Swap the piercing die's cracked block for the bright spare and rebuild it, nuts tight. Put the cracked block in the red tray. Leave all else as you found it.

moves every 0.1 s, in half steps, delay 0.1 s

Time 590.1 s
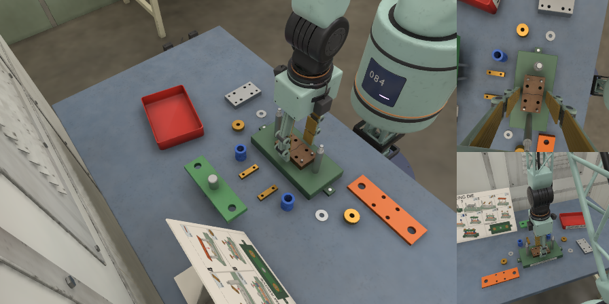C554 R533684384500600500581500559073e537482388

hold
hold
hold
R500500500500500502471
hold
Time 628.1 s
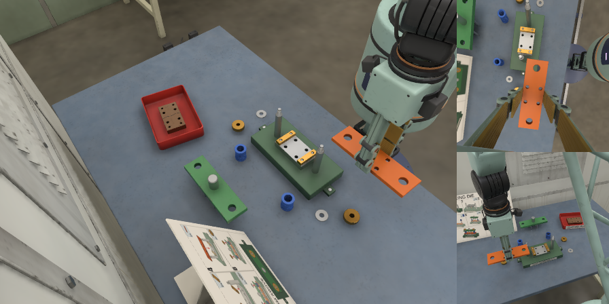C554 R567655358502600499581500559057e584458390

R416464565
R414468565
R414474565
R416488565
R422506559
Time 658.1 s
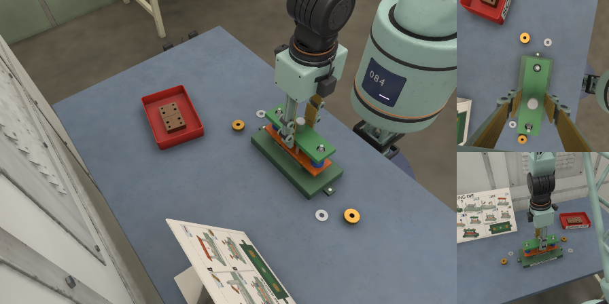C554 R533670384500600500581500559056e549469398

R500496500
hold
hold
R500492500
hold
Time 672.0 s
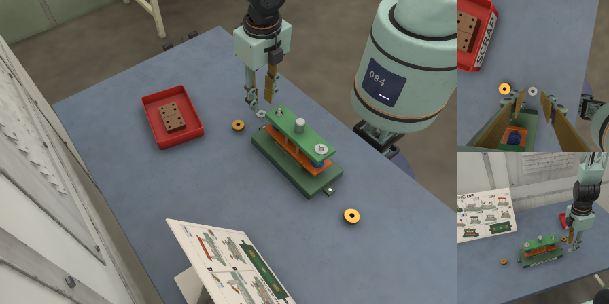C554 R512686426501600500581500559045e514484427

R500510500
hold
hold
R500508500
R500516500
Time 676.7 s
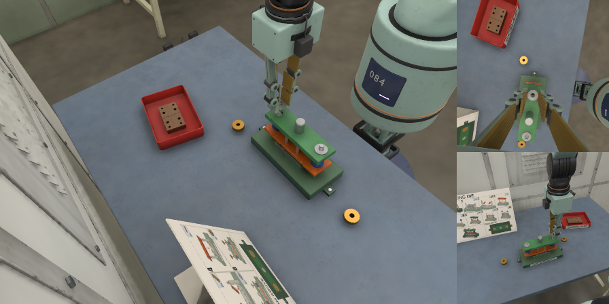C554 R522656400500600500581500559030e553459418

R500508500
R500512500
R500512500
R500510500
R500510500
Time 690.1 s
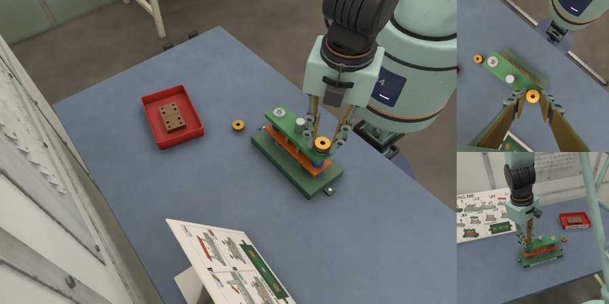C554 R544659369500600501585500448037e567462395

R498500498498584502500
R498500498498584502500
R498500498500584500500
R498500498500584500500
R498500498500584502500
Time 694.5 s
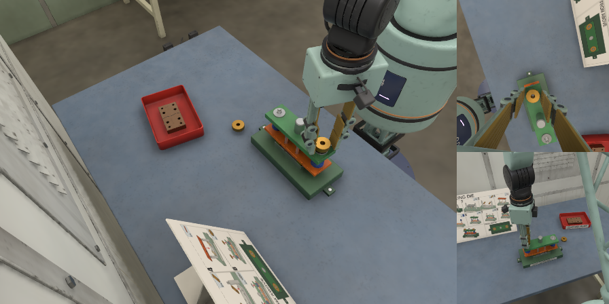C554 R544660369500600500406500465046e567462394

R500498500500416500500
R500500500500416500500
R500500500500418500500
R500500500500416500500
R500500500500416500500
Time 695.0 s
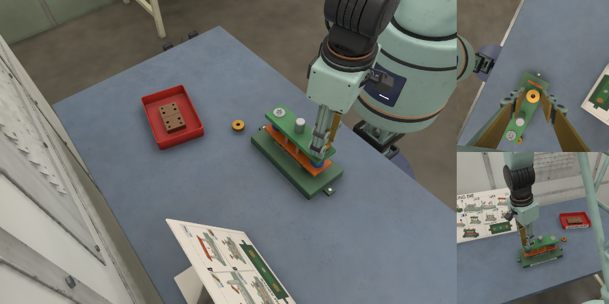C554 R544660369500600500450500414046e567462394

R500500500500416500500
R500500500500416500500
R500500500500416500500
R500500502500416500500
R500500500502418500500
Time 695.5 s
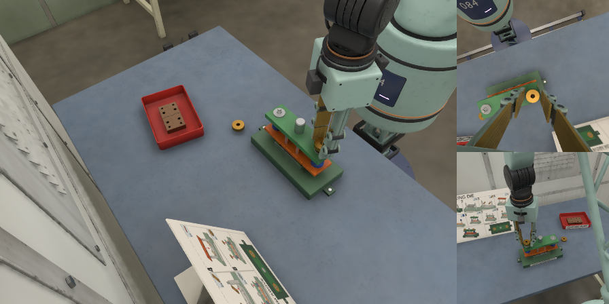C554 R544660369500600500524500403046e567462394

R500500500502418500500
R500500500500416500500
R500500500500416500500
R500498500500416500500
R500498500500418500500
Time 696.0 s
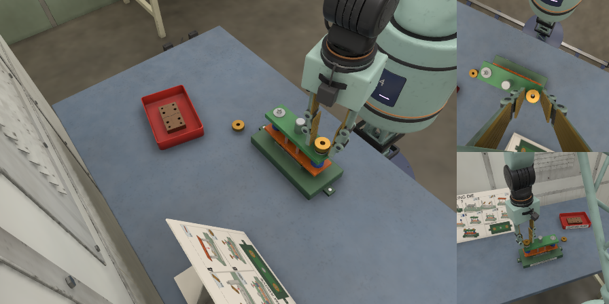C554 R544660369500600500584500446046e567462394

R498500500500418500500
R500500500500416500500
R500500500500416500500
R500500500500416500500
R500500500500416500500
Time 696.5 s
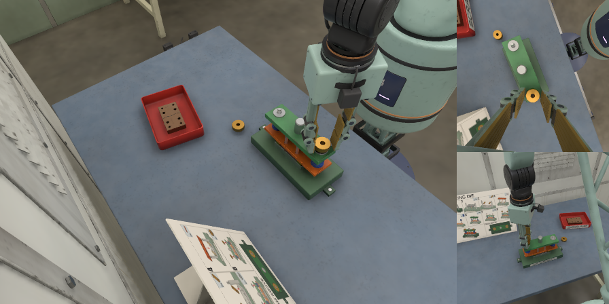C554 R544659369500600500597500526046e567462395

R500500500500416500500
R500500500500416500500
R500500500500418500500
R500500500500418500500
R500500500500416500500
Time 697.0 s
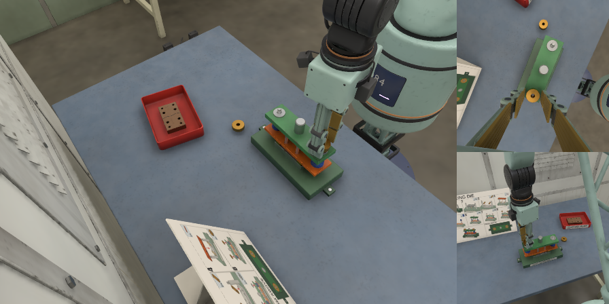C554 R544659369500600500558500581046e567462395

R500500500500416500500
R500500500500416500500
R500500500500416500500
R500500500500416500500
R500500500500418500500
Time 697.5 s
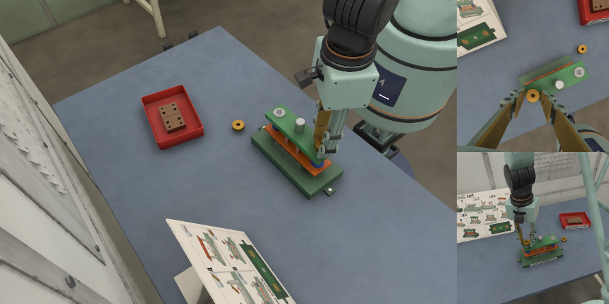C554 R544659369500600500486500599046e567462395

R500500500500444500500
R500500500
R500500500500496500500
hold
hold
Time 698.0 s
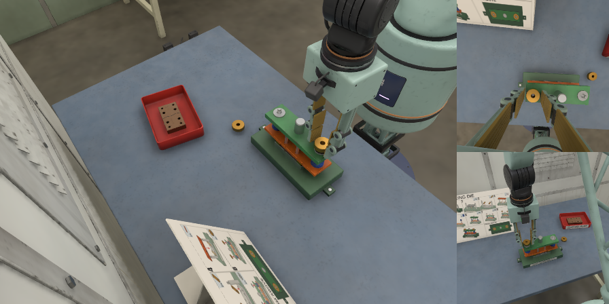C554 R544659369500600500448500585046e567462394

R500500500500502500478
R500500500
hold
hold
hold
hold
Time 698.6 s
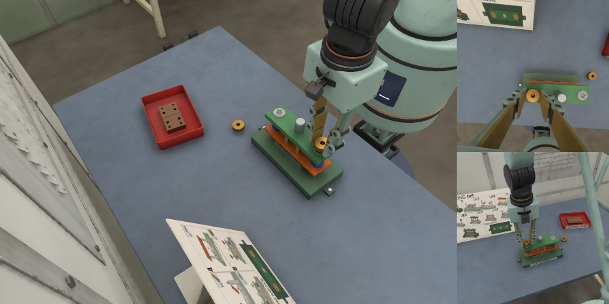C554 R544659369500600500448500586037e567462395

hold
R500500500500512500500
R500500500500530500500
R500500500500554500500
R500500500500572500500
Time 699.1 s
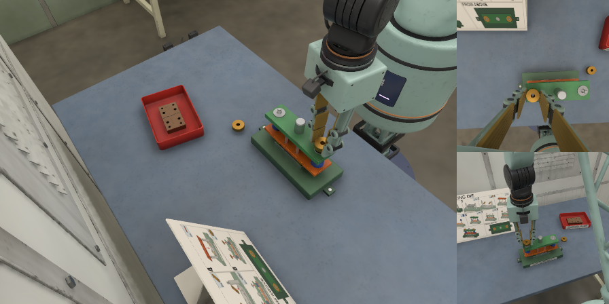C554 R544659369500600500467500594037e567462395

R500500500500582500500
R500500500500582500500
R500500500500584500500
R500500500500584500500
R500500500500584500500
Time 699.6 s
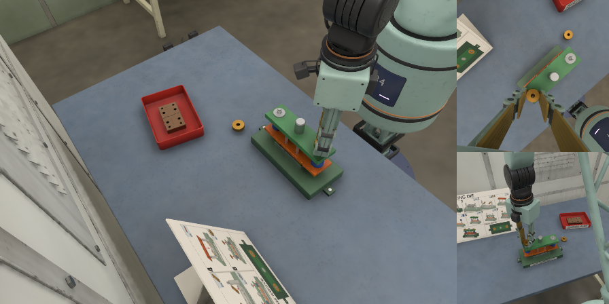C554 R544659369500600500533500594037e567462395

R500500500500584500500
R500500500500584500500
R500500500500584500500
R500500500500584500500
R500500500500584500500
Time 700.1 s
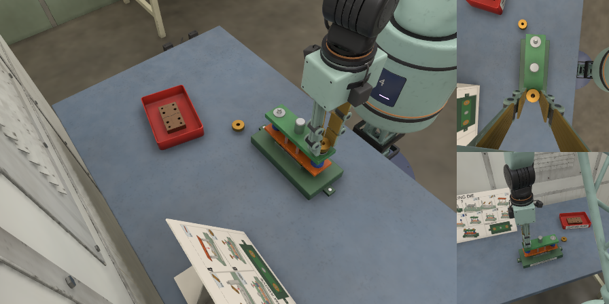C554 R544659369500600500589500545037e567462394

R500500500500584500500
R500500500500584500500
R500500500500582500500
R500500500500584500500
R500500500500584500500
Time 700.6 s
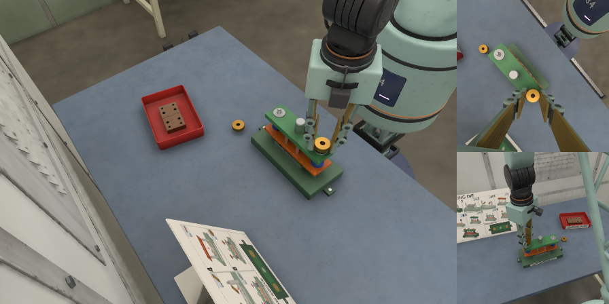C554 R544659369500600500593500464037e567462394

R500500500500584500500
R502500500500584500500
R502500500500584500500
R502500500500584500500
R502500500500584500500
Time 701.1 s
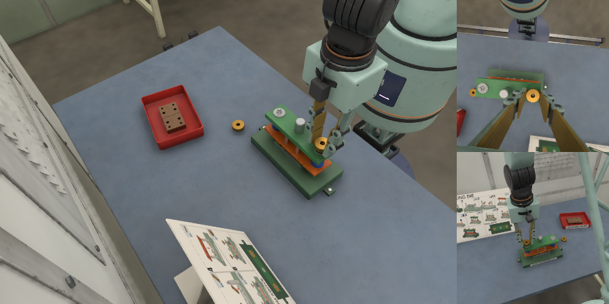C554 R544659369500600500549500413037e567462394

R502500500500584500500
R502500500500584500500
R502500500500584500500
R502500500500582498500
R502500500500582498500
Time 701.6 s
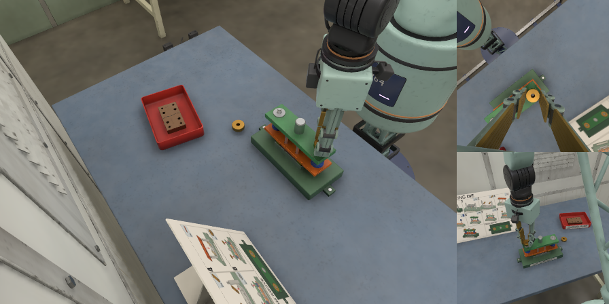C554 R544660369500600500469500405037e567462394

R502500500500584500500
R502500500500584502500
R502500500500584500500
R502500500498584496500
R502500500498584498500
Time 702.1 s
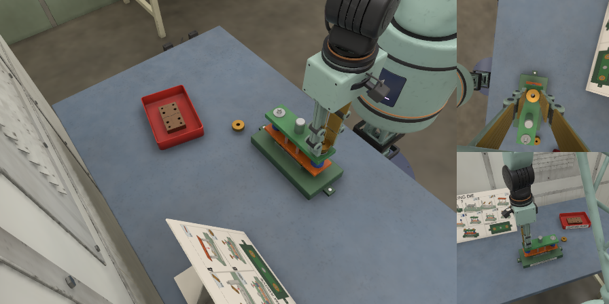C554 R544660369500600500416500446037e567462394

R500500500502584502500
R500500500502584500500
R502500500498584500500
R502500500498584500500
R500500500502568500500
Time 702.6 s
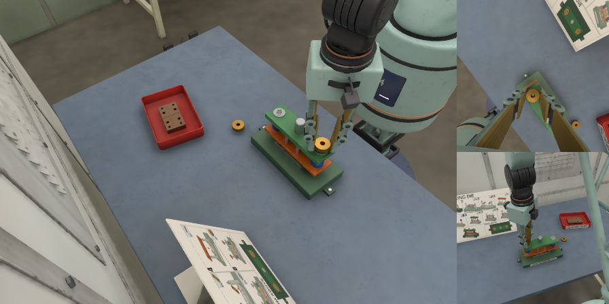C554 R544660369500600499404500527037e567462395

R500500500502536500500
hold
hold
hold
R500500500504500498510
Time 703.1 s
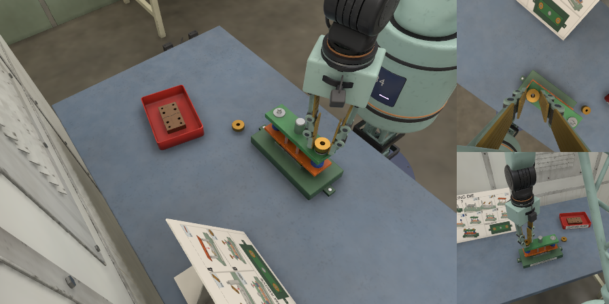C554 R544660369499600499409500542036e567462395

R500500500500500500509
hold
hold
hold
hold
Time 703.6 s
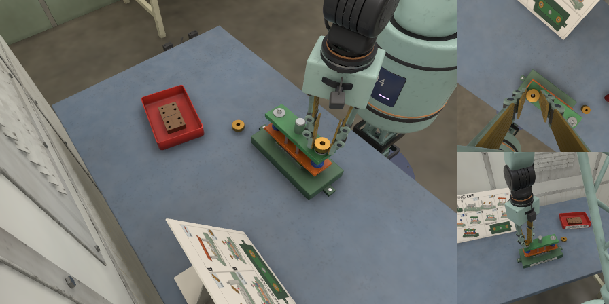C554 R544660369500600500409500542038e567462394

hold
hold
R500500500500492500500
R500500500500478500500
R500500500500456500500
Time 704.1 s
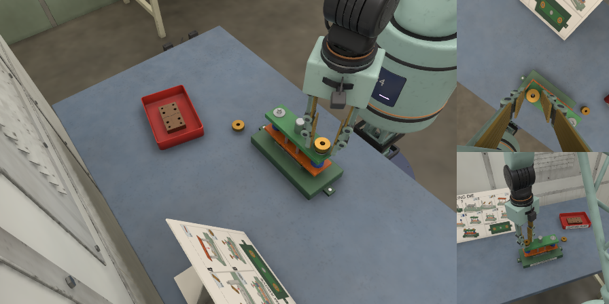C554 R544660369500600500407500536046e567462394

R500500500500434500500
R500500500500422500500
R500500500500418500500
R500500500500416500500
R500500500500416500500
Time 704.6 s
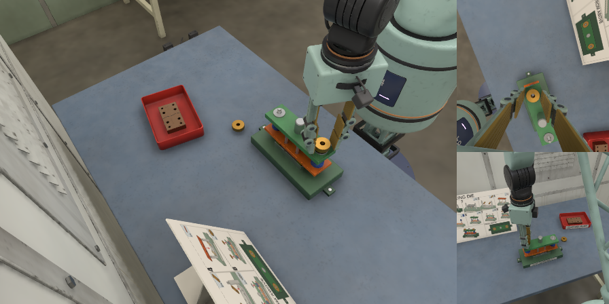C554 R544660369500600500403500477046e567462394

R500500500500416500500
R500500500502416500500
R500500500502416500500
R500500500500416500500
R500500500500416500500
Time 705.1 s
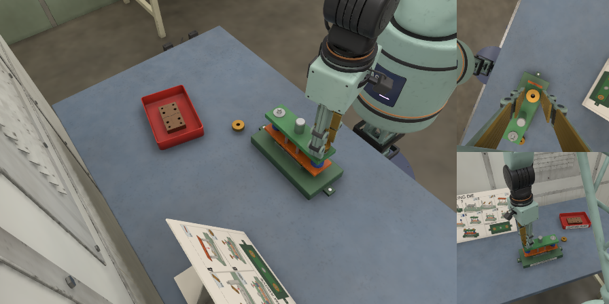C554 R544660369500600500453500412046e567462394

R500500500500416500500
R500500500500416500500
R500500500500418500500
R500500500500418500500
R500500500500416500500
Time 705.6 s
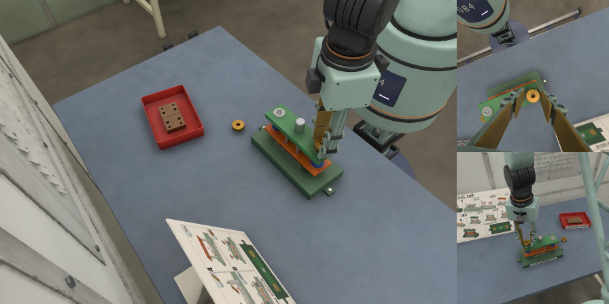C554 R544660369500600500526500403046e567462394

R500500500500416500500
R500500500500416500500
R500502500500416500500
R500500500500416500500
R500500500500416500500
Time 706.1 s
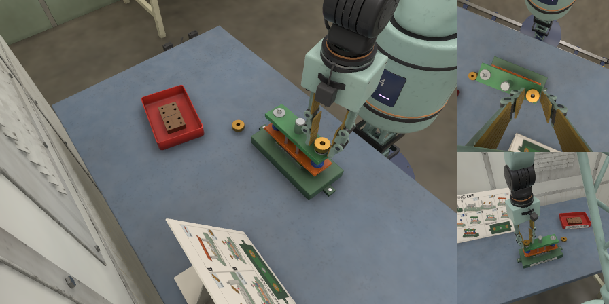C554 R544660369500600500581500442046e567462394

R500500500500418500500
R500500500500418500500
R500500500500416500500
R500500500500416500500
R500500500500416500500
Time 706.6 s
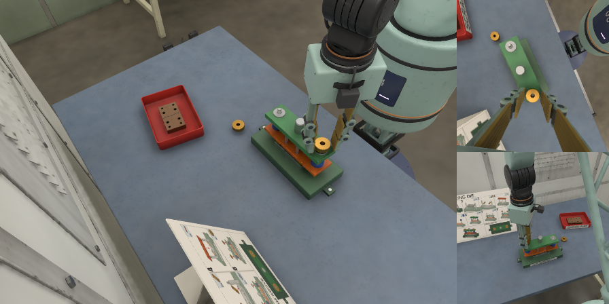C554 R544660369500600500599500514046e567462394

R500500500500416500500
R500500500500416500500
R500500500500416500500
R500500500500416500500
R500500500500416502500
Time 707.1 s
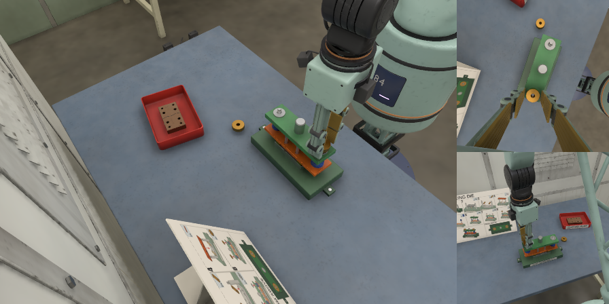C554 R544660369501600500562500579046e566462394

R500500500500418500500
R500500500500418500500
R498500500500416500500
R500500500500416500500
R500500500500416500500
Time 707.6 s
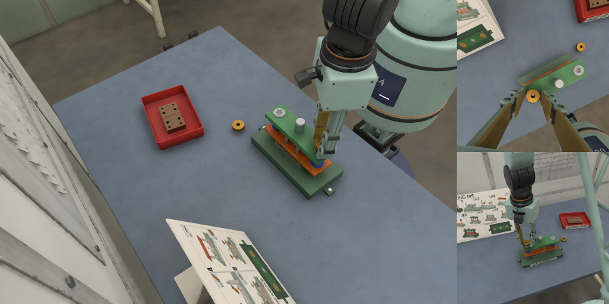C554 R544660369500600500490500600046e567462394

R500500500500422500500
R500500500500450500500
hold
hold
hold
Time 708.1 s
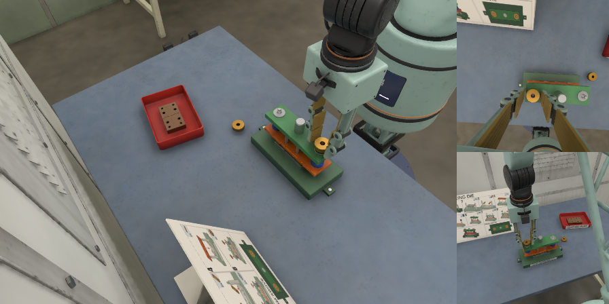C554 R544660369500600500448500585046e567462394

R500500500500502500478
hold
R500500500500500500500
hold
hold
hold
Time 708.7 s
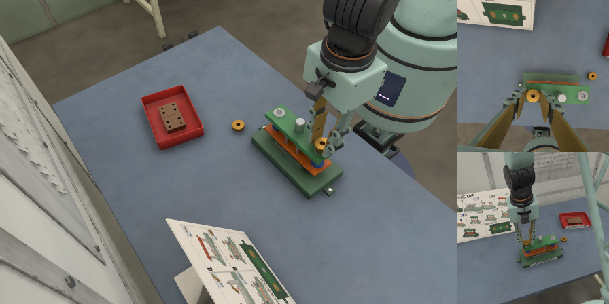C554 R544660369500600500448500586037e567462394

R500500500500508500500
R500500500500524500500
R500500500500546500500
R500500500500566500500
R500500500500580500500
R500500500500584500500
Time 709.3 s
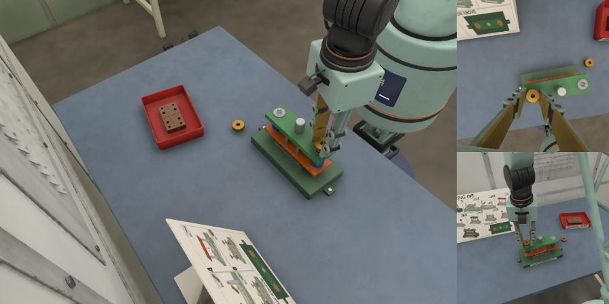C554 R544660369500600500476500597037e567462394

R500500500500584500500
R500500500500584500500
R500500500500584500500
R500500500500584500500
R500500500500584500500
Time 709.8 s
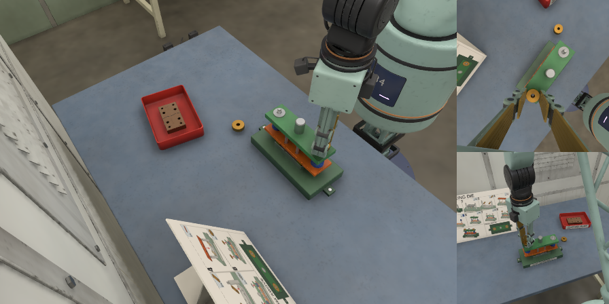C554 R544660369500600500550500587037e567462394

R500500500500584500500
R500500500500584500500
R500500500500584500500
R500500500500584500500
R500500500500584500500
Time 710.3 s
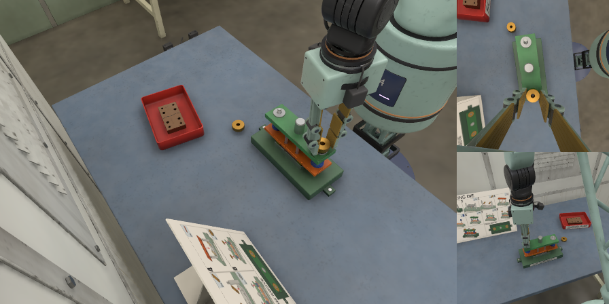C554 R544660369500600500596500528037e566462394

R500500500500584500500
R500500500500584500500
R500500500500582500500
R500500500500582500500
R500500500500584500500
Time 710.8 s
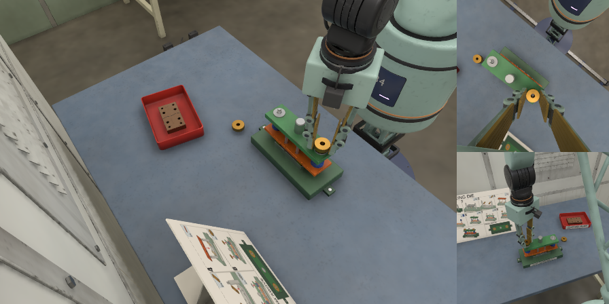C554 R544660369500600500585500448037e566462394

R500500500500584500500
R500500500500584500500
R500500500500584500500
R500500500500584500500
R500500500500584500500
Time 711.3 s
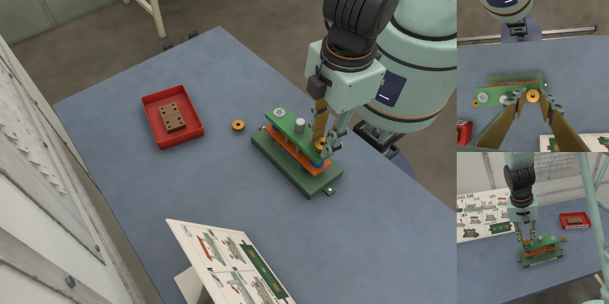C554 R544660369500600500526500403037e567462394

R500500500500584500500
R500500500500584500500
R500500500500584500500
R500500500500584500500
R500500500500584500500
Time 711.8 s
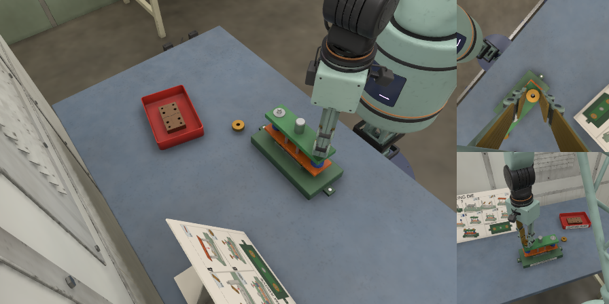C554 R544660369500600500452500412037e567462394

R500500500500584500500
R500500500500584500500
R500500500500584500500
R500500500500584500500
R500500500500582500500
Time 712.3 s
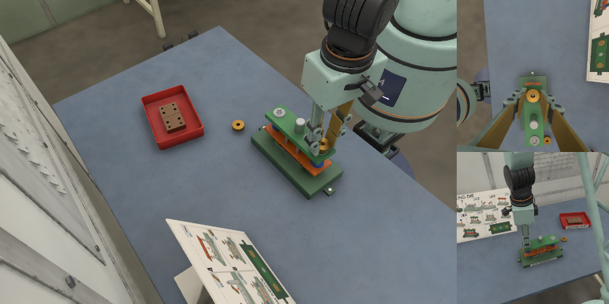C554 R544660369500600500405500470037e566462394

R500500500500584500500
R500500500500584500500
R500500500500576500500
R500500500500546500500
R500500500500518500500
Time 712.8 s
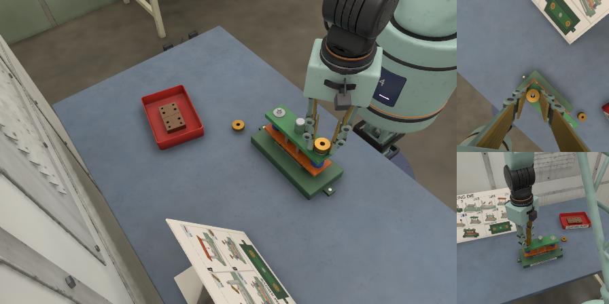C554 R544660369500600500406500535037e566462394

hold
hold
R500500500500500500500
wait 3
R500500500500498500510
R500500500500498500509
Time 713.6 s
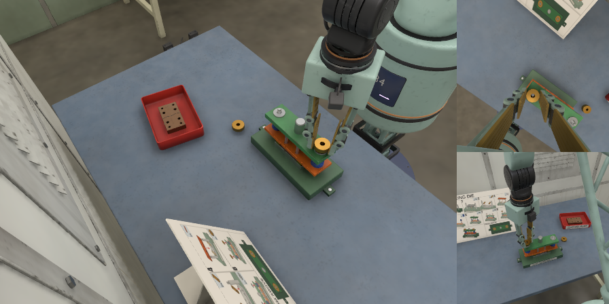C554 R544660369500600500410500543037e566462394

hold
hold
R500500500500498500500
R500500500500484500500
R500500500500466500500
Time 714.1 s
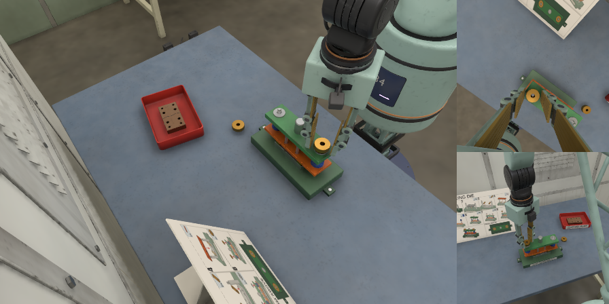C554 R544660369500600500409500541046e566462394

R500502500500444500500
R500502500500428500500
R500500500500418500500
R500498500500416500500
R500500500500416500500
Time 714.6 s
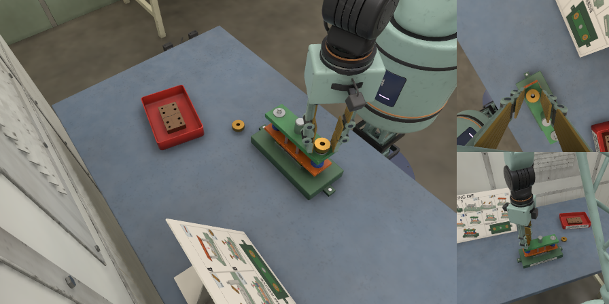C554 R544660369500600500400500492046e566462394

R500500500500416500500
R500500500500416500500
R500500500500416500500
R500500500500416500500
R500500500500416500500
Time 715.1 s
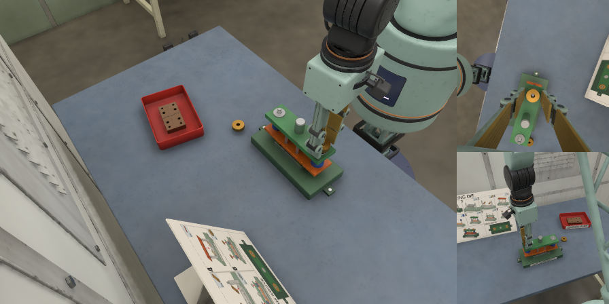C554 R544660369500600500434500425046e566462394

R500500502500416500500
R500500500500418500500
R500500500500416500500
R500500500500416500500
R500500500500416500500
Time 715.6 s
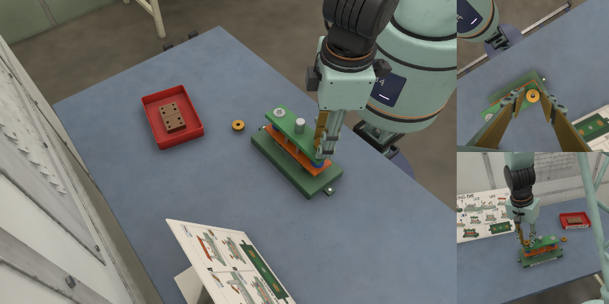C554 R544660369500600500512500401046e566462394

R500500500502416500500
R500500500500416500500
R500502500500418500500
R500500500500418500500
R502498500500416500500
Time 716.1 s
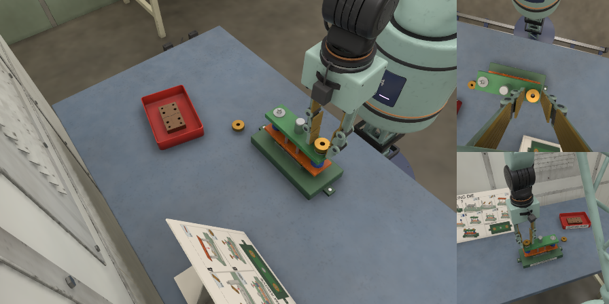C554 R544660369500600500572500430046e566462394

R500500500500416500500
R500500500500416500500
R500500500500416500500
R500500500500416500500
R500500500500418500500
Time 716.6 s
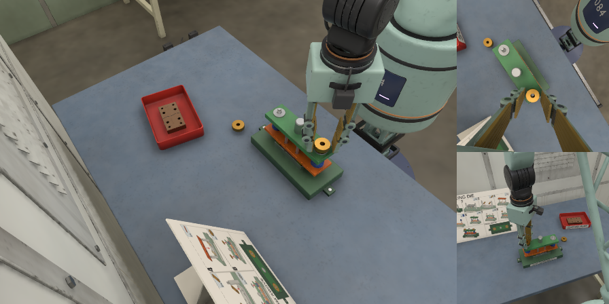C554 R544660369500600500600500507046e566462394

R500500500500418500500
R500500500500416500500
R500500500500416500500
R500500500500416500500
R500500500500416500500
